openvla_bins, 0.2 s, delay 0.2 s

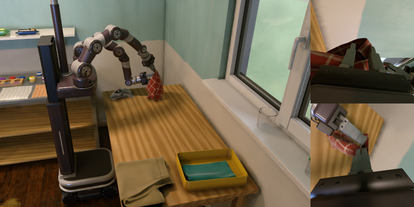R -16 -268 2150, 38 57 73, 56 -77 31, 2. L 4 -216 2222, 97 -15 -17, -22 -86 -46, 34. Base. Camera 1074, 1 -87 -49

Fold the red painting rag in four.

128 128 128 128 128 128 0 128 126 127 128 128 128 79 128 128 128
